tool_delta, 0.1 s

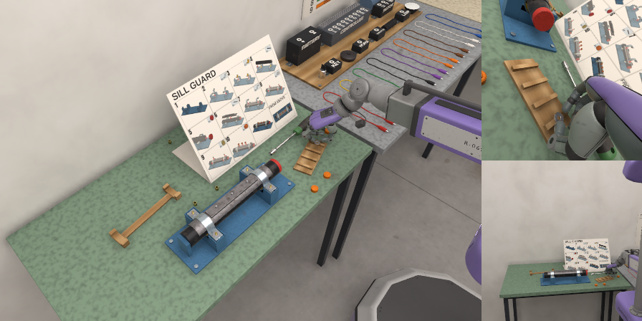R 234 912 875, 0 100 0, -100 0 2, 4, tips 17 31 104, 18 64 105, 7 36 87, -9 32 79, -18 32 70. Base. Camera 929, -2 75 66, 100 2 0

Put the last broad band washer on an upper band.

R500500506500500500500t500500500i500500500m500500500r500500499l500501500 B500500500
